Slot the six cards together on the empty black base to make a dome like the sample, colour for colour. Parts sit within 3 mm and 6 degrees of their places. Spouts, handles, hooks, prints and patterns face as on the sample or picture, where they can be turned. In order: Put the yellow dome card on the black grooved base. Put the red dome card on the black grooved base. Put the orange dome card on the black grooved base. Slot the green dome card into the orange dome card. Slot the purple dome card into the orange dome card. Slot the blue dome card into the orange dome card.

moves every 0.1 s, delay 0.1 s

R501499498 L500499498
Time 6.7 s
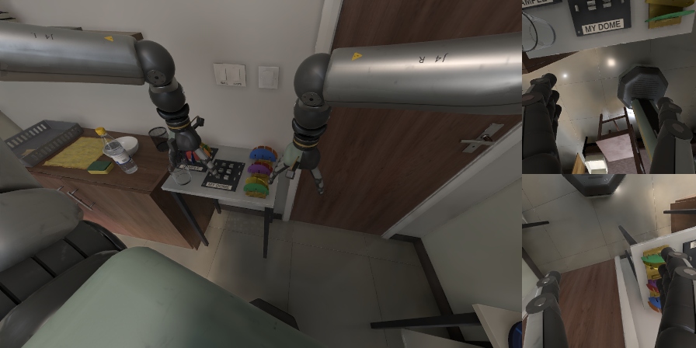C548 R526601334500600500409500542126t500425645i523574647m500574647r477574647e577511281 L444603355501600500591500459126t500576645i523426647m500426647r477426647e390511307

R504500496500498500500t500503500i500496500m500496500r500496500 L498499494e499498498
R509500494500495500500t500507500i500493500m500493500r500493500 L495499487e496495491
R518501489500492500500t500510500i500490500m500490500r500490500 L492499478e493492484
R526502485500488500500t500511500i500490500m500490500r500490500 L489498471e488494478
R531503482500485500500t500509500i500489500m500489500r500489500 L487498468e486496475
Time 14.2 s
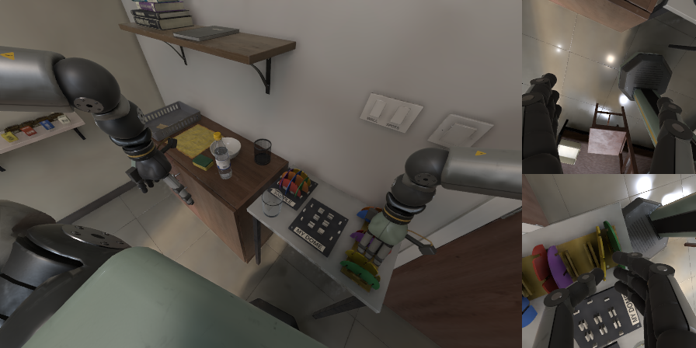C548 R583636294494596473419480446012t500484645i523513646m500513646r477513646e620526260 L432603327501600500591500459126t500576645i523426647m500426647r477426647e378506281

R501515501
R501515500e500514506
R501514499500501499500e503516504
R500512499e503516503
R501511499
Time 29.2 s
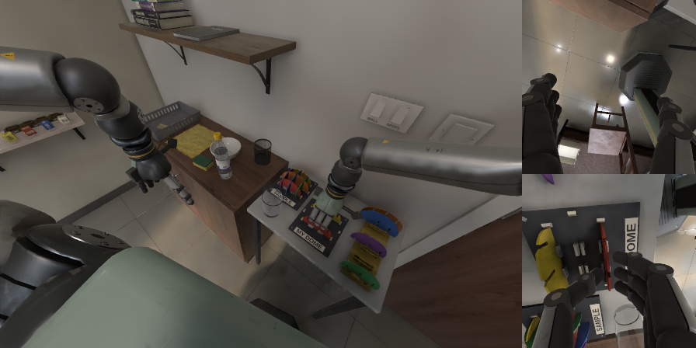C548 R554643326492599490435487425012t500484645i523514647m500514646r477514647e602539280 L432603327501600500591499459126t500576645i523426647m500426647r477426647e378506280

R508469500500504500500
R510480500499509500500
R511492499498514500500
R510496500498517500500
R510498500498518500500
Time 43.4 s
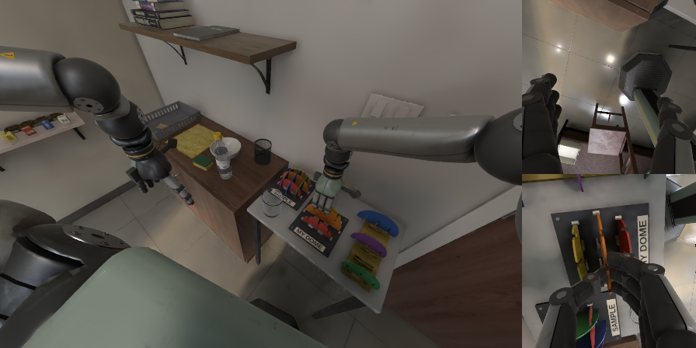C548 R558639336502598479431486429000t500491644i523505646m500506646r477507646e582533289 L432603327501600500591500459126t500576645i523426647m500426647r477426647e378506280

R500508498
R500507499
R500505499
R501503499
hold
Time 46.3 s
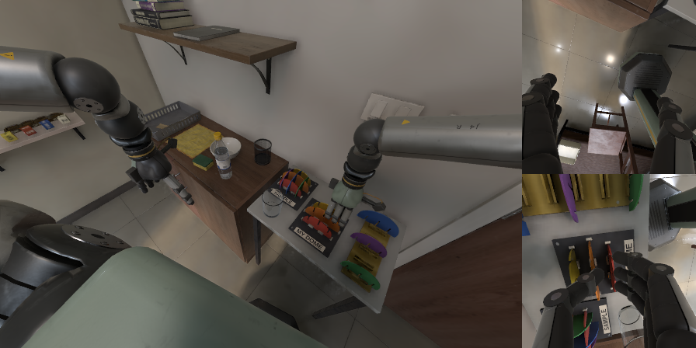C548 R566631317497599486432487428011t500485644i523514647m500514647r477514647e608524271 L432603327501600500591499459126t500576645i523426647m500426647r477426647e378506281

R521500453504499504500
R521500452504499504500
R521500453504499504500e540512449
R521501456503500504500e535516449
R519504461503500504500
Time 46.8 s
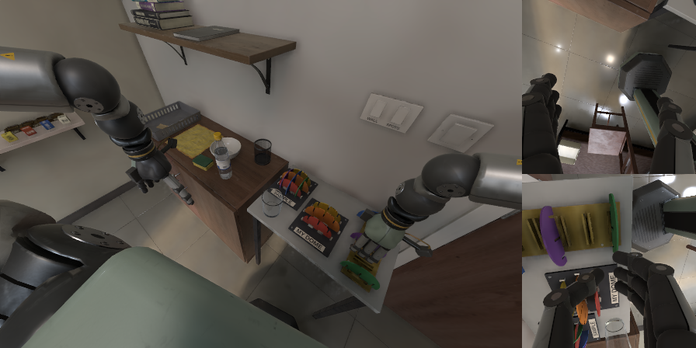C548 R577631292489599494434488425011t500485644i523514647m500514647r477514647e630528243 L432603327501600500591499459126t500576645i523426647m500426647r477426647e378506281

R511509476
R504512489e506513493
R501509497e502509501
Re501504501
hold
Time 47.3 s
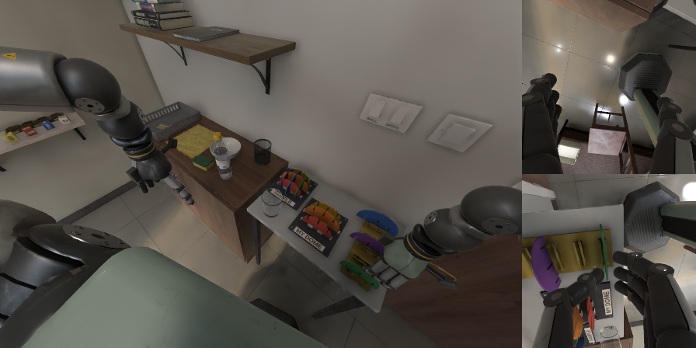C548 R582636283486599496435488425011t500485644i523514647m500514647r477514647e635533236 L432603327501600500591499459126t500576645i523426647m500426647r477426647e378506281

hold
hold
hold
hold
hold
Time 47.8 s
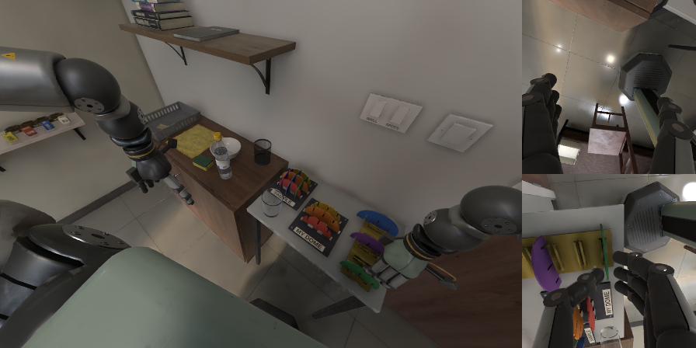C548 R582636283486599496435488425011t500485644i523514647m500514647r477514647e635533236 L432603327501600500591500459126t500576645i523426647m500426647r477426647e377506281

hold
R500506498
R500513497
R500517497500499500500
R500517498e502514504
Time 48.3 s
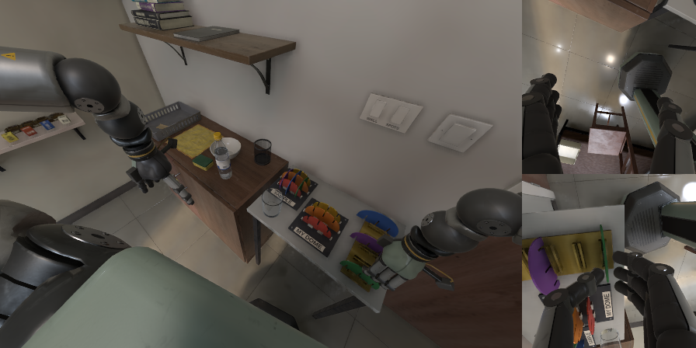C548 R582639283486599496435488425011t500485644i523514647m500514647r477514647e635534237 L432603327501600500591500459126t500576645i523426647m500426647r477426647e378506281

R500515498e502516503
R500513498i500498500m500497500r500498500e502514502
R500509499i500499499m500499499r500499499e501509502
R500505499t500504499i500497499m500497499r500497499
Rt500500501i500498500m500499500r500499500
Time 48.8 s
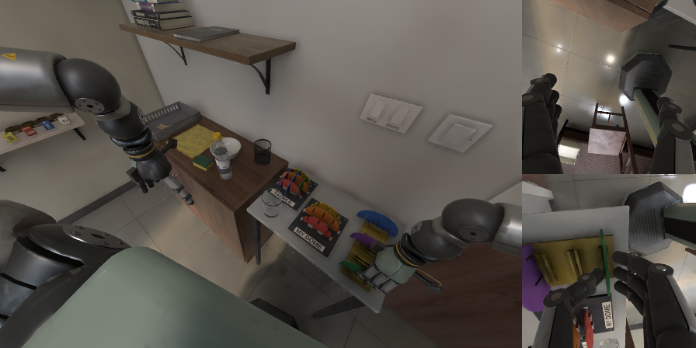C548 R581647283486599496435488425010t500485644i523513646m500512647r477513646e636542238 L432603327501600500591500459126t500576645i523426647m500426647r477426647e377507281

Rt500500501i500501500r500501500
Rt500505498i500497499m500497499r500498499
Rt500501500i500499500m500499500r500499500
Rt500504500i500496501m500496500r500496501
Rt500503501i500497501m500496501r500497501
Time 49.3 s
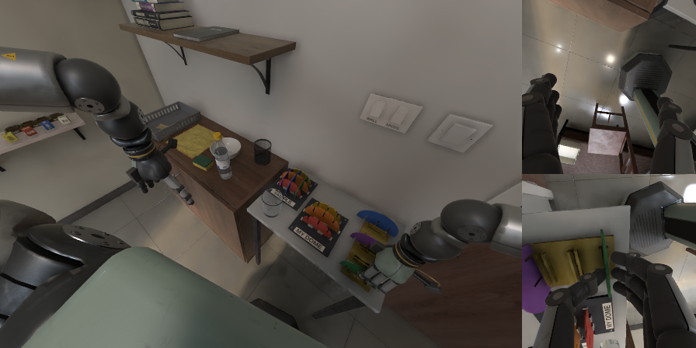C548 R582647283487599496435488425005t500488644i523510646m500510646r477511646e636542238 L432603327501600500591500459126t500576645i523426647m500426647r477426647e377506281

Ri500496500m500495500r500496500
Rt500504500i500495500m500495500r500495500
Rt500505498i500497499m500497499r500497499
Rt500514493i500493497m500492496r500493497
Rt500523487i500489494m500488494r500489494
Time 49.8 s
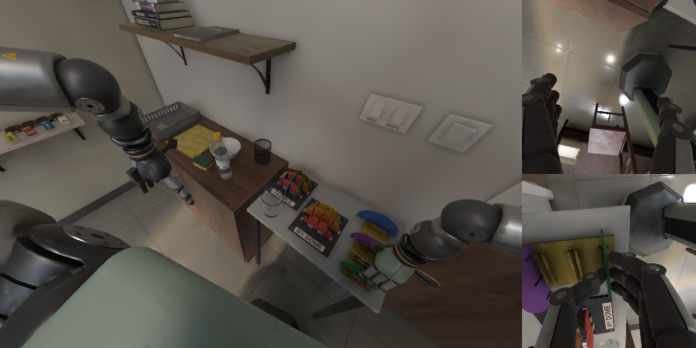C548 R582647283487599496435488425000t500489645i523507647m500507647r477507647e636542238 L432603327501600500591500459126t500576645i523426647m500426647r477426647e377506281

Rt500523486i500488494m500487493r500489494
R500498499t500523486i500488494r500488494
R500490499t500523487m500487494r500488495
R500480500500499500500
R499467502501494500500
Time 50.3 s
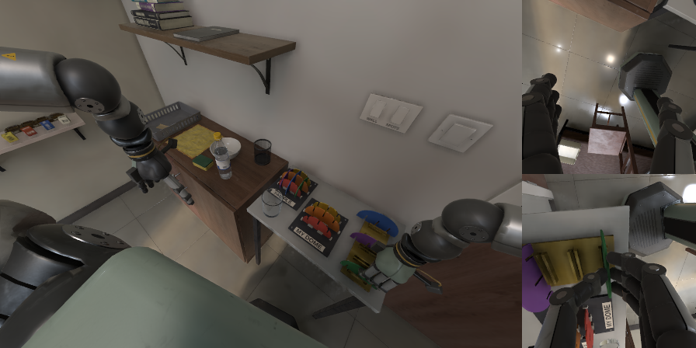C548 R582644283487599496435488425000t500491644i523506646m500506646r477506646e636540237 L432603327501600500591500459126t500576645i523426647m500426647r477426647e377506281

R499458504500488500500
R497456512500484500500
R495460520500482500500e486472516
R494472521500481500500
R496486516500481500500
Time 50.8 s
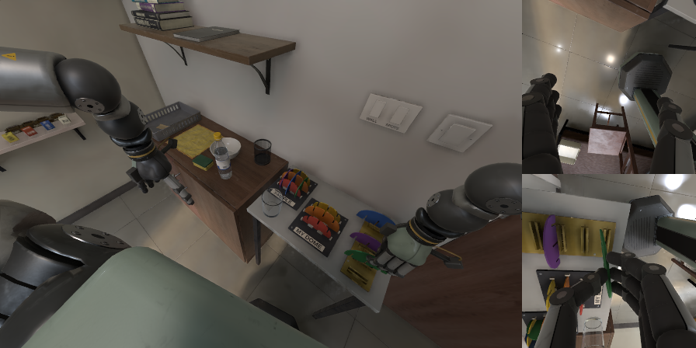C548 R580625288488599494454489412000t500491644i523506646m500506647r477506646e632529239 L432603328501600500591500459126t500576645i523426647m500426647r477426647e377507281

R497493514500481500500
R497495513500481500500
R496496513500481500500
R496497516500481500500
R495499519500481500500
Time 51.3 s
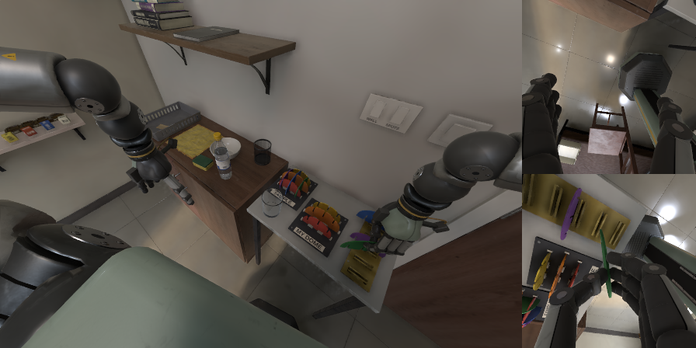C548 R578620298492599489492488401000t500491644i523506646m500506647r477506646e625523251 L432603327501600500591500459126t500576645i523426647m500426647r477426647e377507281

R494501520500482500500e481493523
R494501522501482500500
R494500523501482500500
R495501522501481500500
R495502523500481500500
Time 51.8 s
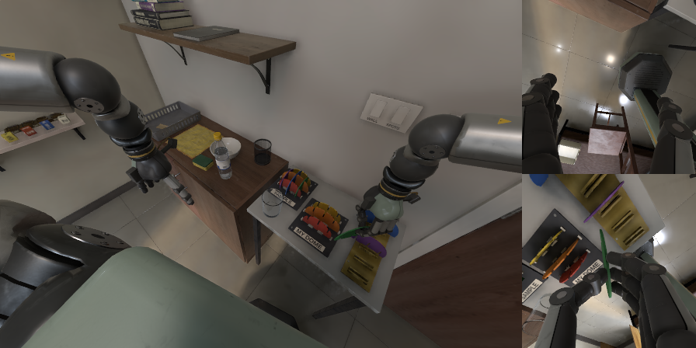C548 R575620310496599487527488404000t500491644i523506646m500506647r477506646e614520263 L432603327501600500591500459126t500576645i523426647m500426647r477426647e378506281

R494502523500481500500
R494501523501481499500
R494501523501482499500
R494501523501482500500
R496503518500483500500
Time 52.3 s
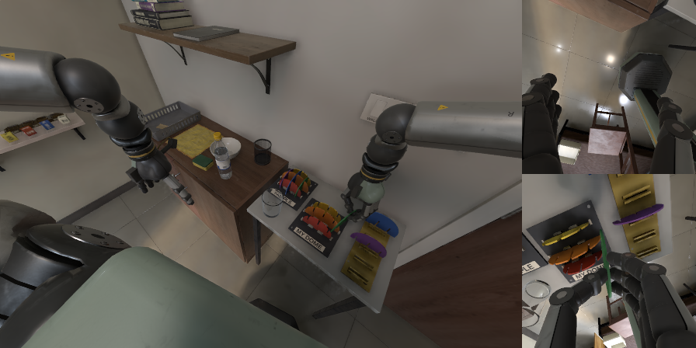C548 R572622323502599486559488420000t500491644i523506646m500506647r477506646e602520274 L432603327501600500591500459126t500576645i523426647m500426647r477426647e378506281

R497505513500484500500
R498509508501488500500
R499513504501493500500
R500509501
R500502500500499500500
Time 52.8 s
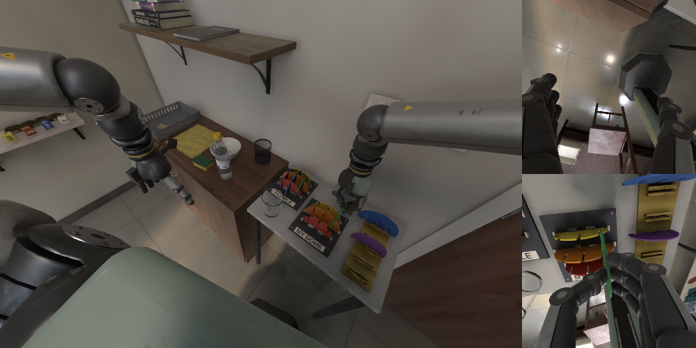C548 R570627329505599487575488435000t500491644i523506646m500506647r477506646e597522278 L432603327501600500591500459126t500576645i523426647m500426647r477426647e378506280

hold
hold
hold
hold
R500502499499500499500
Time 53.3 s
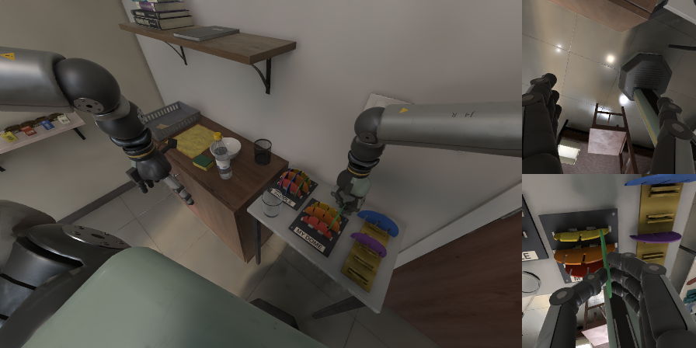C548 R570627330505599487575488435000t500491644i523506646m500506647r477506646e596522278 L432603327501600500591499459126t500576645i523426647m500426647r477426647e378506280

R500505499498500497500
R500508499
R500511498
R501513498
R501513499
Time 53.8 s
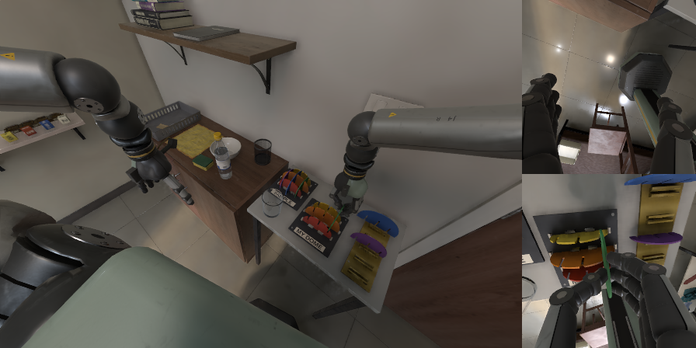C548 R570631330508599485575484435000t500491644i523506646m500506647r477506646e594525281 L432603327501600500591499459126t500576645i523426647m500426647r477426647e378506280

R500514499
R500516498
R500516499
R501514498
R501513498
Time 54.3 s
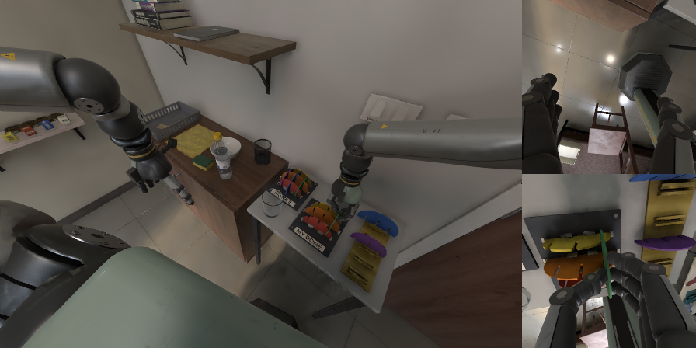C548 R570639330507599485575485435000t500491644i523506646m500506647r477506646e594530283 L432603327501600500591499459126t500576645i523426647m500426647r477426647e378506281

R501513498
R500512499e499513504
R500511499t500522488r500487494e501514503
R500510498e500512503
R501508498
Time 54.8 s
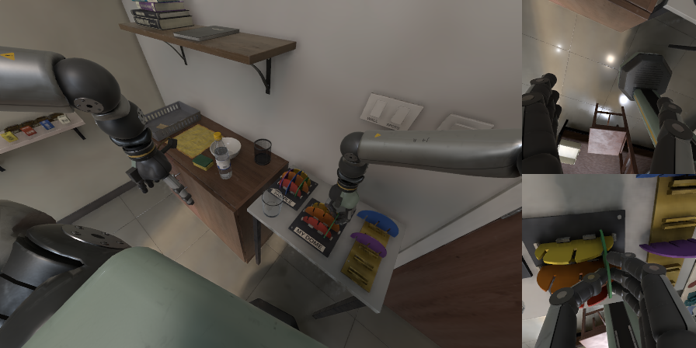C548 R570645330508599485575484435000t500491644i523506646m500506646r477506646e594536284 L432603327501600500591499459126t500576645i523426647m500426647r477426647e378506281

R500505498500500500500
hold
hold
hold
hold
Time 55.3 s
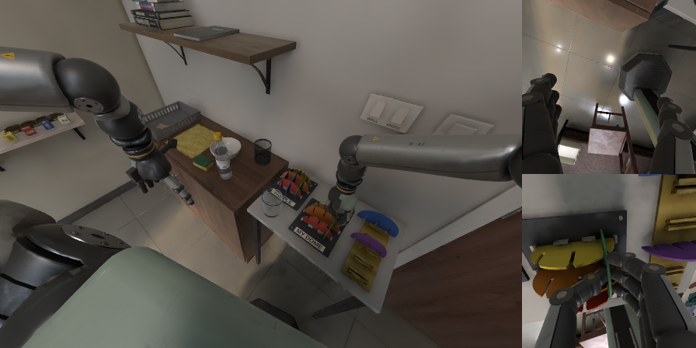C548 R570647330508599485575484435000t500491644i523506646m500506647r477506646e594537284 L432603327501600500591499459126t500576645i523426647m500426647r477426647e378506281

hold
R500500498t500517491i500491496m500489495r500490495
Rt500506498i500497499m500496499r500496499
Rt500499500i500501500m500501500r500501500
hold
Rt500499500i500501500m500501500r500501500
Rr500501500
Rt500497500i500503500m500503500r500503500
Rt500495500i500506500m500507500r500506500
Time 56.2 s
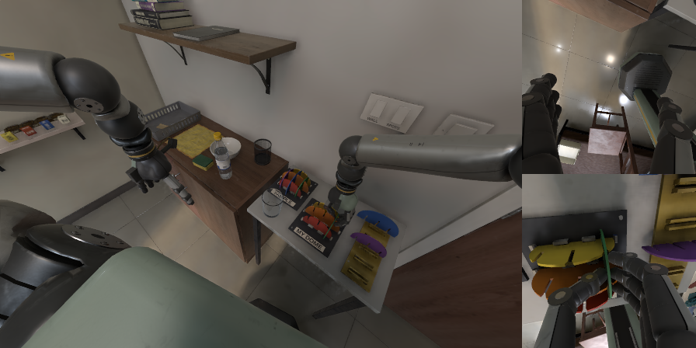C548 R570647330508599485575484435002t500489645i523508647m500509647r477509647e594537284 L432603327501600500591499459126t500576645i523426647m500426647r477426647e378506280

Rt500493500
Rt500496500m500504500
R501497499t500499500
R501490499
R500482499
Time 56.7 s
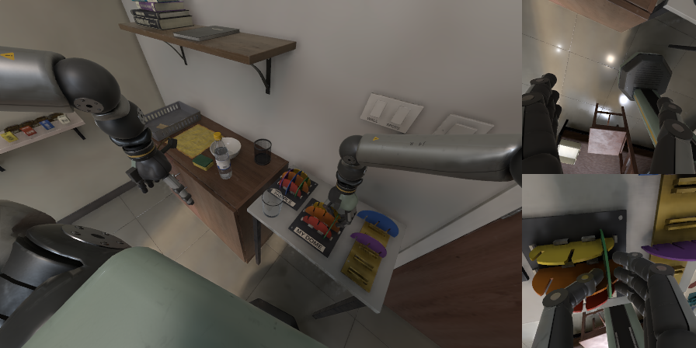C548 R570645330508599485575484435012t500484645i523514647m500514647r477514647e594536284 L432603327501600500591499459126t500576645i523426647m500426647r477426647e378506280

R502472497
R505465496500501500500
R507472493500506500500
R508485492500511500500
R510493492500515500500
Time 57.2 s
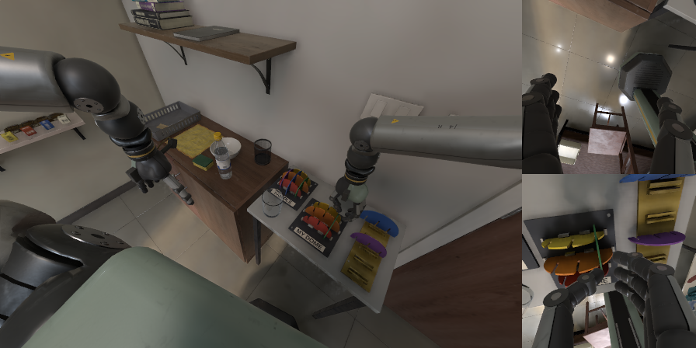C548 R573632328506599485569485429012t500484645i523514647m500514647r477514647e599528280 L432603327501600500591499459126t500576645i523426647m500426647r477426647e378506281

R509497493500517500500
R509498492500518500500
R510498491500518500500
R511499490501518500500
R512499490501518501500
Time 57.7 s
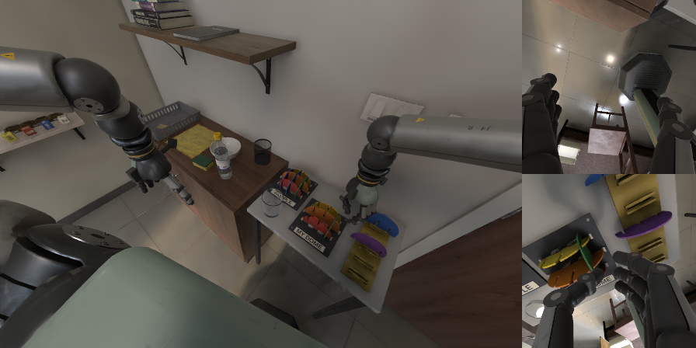C548 R578631323501599484541485410012t500484645i523514647m500514647r477514647e607529274 L432603327501600500591499459126t500576645i523426647m500426647r477426647e378506280

R512499490500518501500
R512500490500518500500
R512500490501517500500
R512499489501517500500
R512499489500518500500
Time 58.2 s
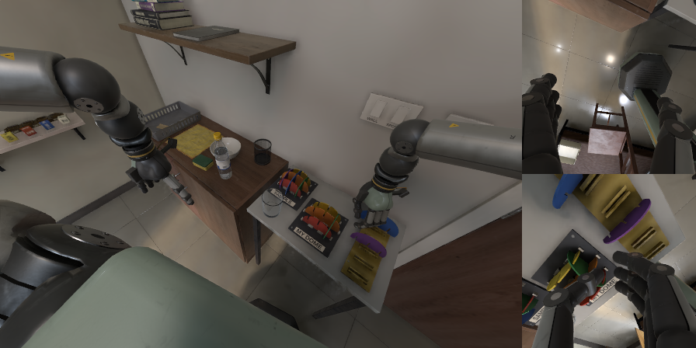C548 R584631319495599486509486401012t500484645i523514647m500514647r477514647e616532267 L432603327501600500591499459126t500576645i523426647m500426647r477426647e378506280

R512500489500519500500
R512500489500518500500
R512499489500518500500
R512499490501518500500e513503484
R512500490501518500500e512502484
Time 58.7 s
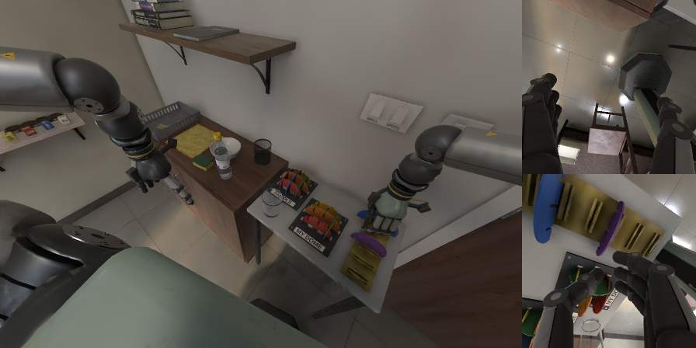C548 R590631314490599489475487404012t500484645i523514647m500514647r477514647e624534258 L432603327501600500591499459126t500576645i523426647m500426647r477426647e377506281

R512499489500518500500
R512499489500518501500
R511500491501518501500
R509500492501518500500
R508502492500516500500
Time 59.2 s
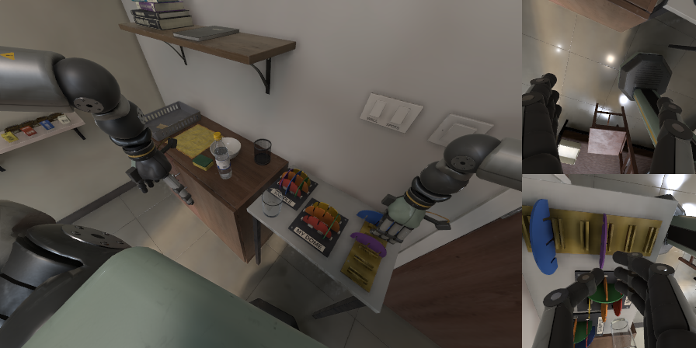C548 R596631309486599494444487418012t500484645i523514647m500514647r477514647e630537248 L432603327501600500591500459126t500576645i523426647m500426647r477426647e377506281

R507504493500513500500
R506509494500507500500
R504512495500502500500
R502508497
hold
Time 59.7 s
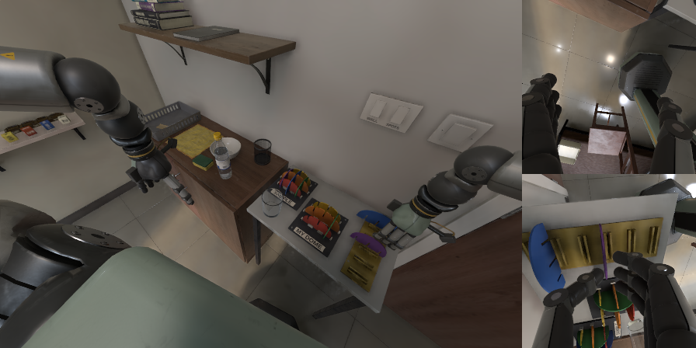C548 R599636307485599495434487426012t500484645i523514647m500514647r477514647e632540245 L432603327501600500591500459126t500576645i523426647m500426647r477426647e377506281

hold
hold
R500506499
R500513499
R500517498
R500516499
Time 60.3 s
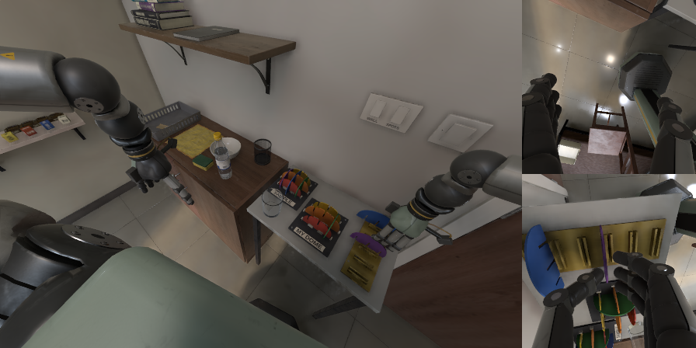C548 R599639307486599495435487426012t500484645i523514647m500514647r477514647e632542246 L432603327501600500591500459126t500576645i523426647m500426647r477426647e377506281

R500515499
R500512499t500501501i500498500m500497500r500498500e500503502
R500508498t500501500i500499500m500499500r500499500
R500504499t500505498i500497499m500496499r500496499
Rt500501500i500499500m500498500r500498500
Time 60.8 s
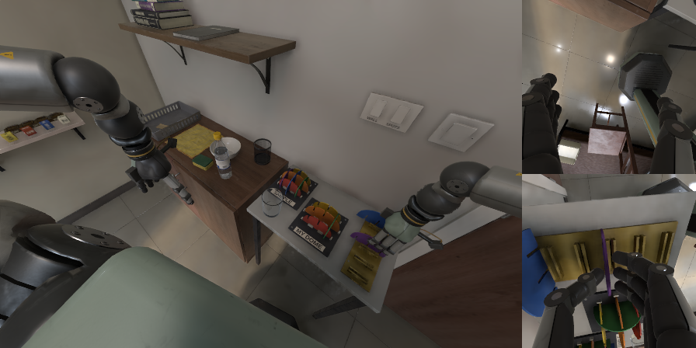C548 R599646307486599495435487426010t500485645i523513647m500513647r477513647e632544247 L432602327501600500591500459126t500576645i523426647m500426647r477426647e377506280

R500500499t500503499i500498499m500498499r500498499
Rt500507498i500496499m500496499r500497499
Rt500501501i500498500m500497500r500497500
Rt500503501i500497501m500496501r500496501
Rt500497502i500497501m500501501
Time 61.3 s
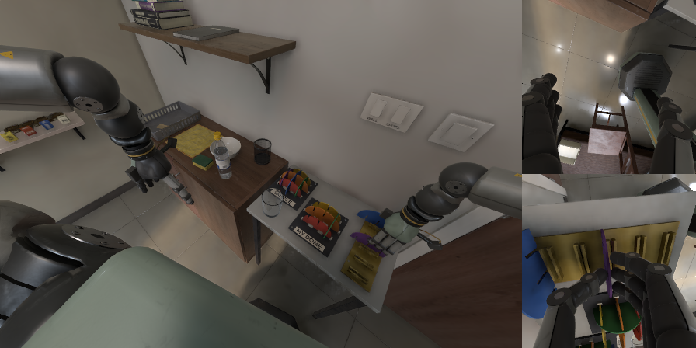C548 R599646307486599495435487426002t500489644i523510646m500509646r477509646e632545247 L432602327501600500591500459126t500576645i523426647m500426647r477426647e377506280

Ri500496500r500495500
Rt500502499i500499499m500498499r500498499
Rt500512495i500495498m500492497r500494497
Rt500521490i500491496m500487495r500491496
R500498499t500524486i500488494m500486494r500489494
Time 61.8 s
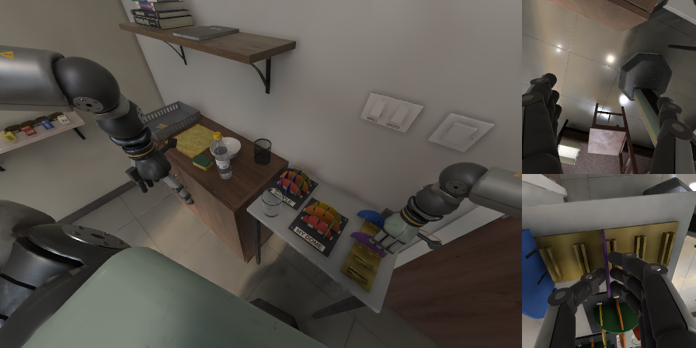C548 R599646307486599495435487426000t500490645i523507646m500507646r477506646e632544247 L432602327501600500591500459126t500576645i523426647m500426647r477426647e377506280

R500490499t500523487i500488494
R500480499500502500500i500487494r500488494
R499468500500507500500
R496458502500512500500r500488495
R488455506500516500500e497480499
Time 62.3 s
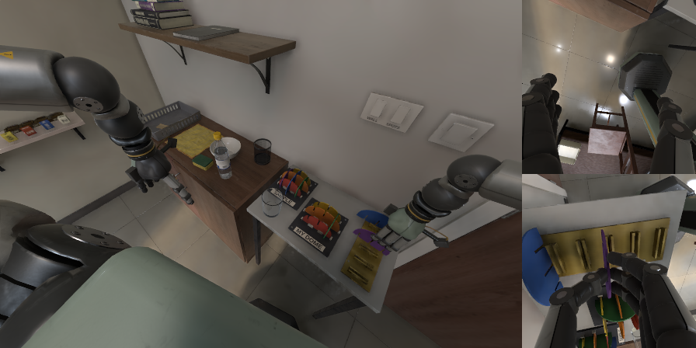C548 R598636307485599496429487431000t500491644i523507646m500506646r477506646e633539244 L432602327501600500591500459126t500576645i523426647m500426647r477426647e377506280

R482459511500518500500e492473505
R481471512500518500500e491478508
R484484510500518500500
R486492508500519500500
R486495508500519500500
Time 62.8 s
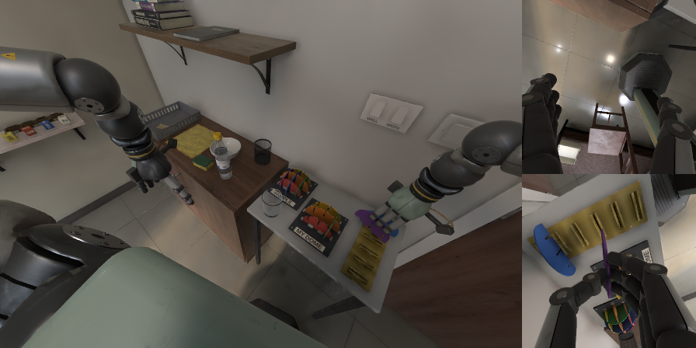C548 R590621313485599501410487458000t500491644i523507646m500506646r477506646e630532247 L432603327501600500591499459126t500576645i523426647m500426647r477426647e378506281

R484497509500519500500
R481498510500519501500
R478500513500518501500
R476501515501518500500
R475501514501519500500e487501520
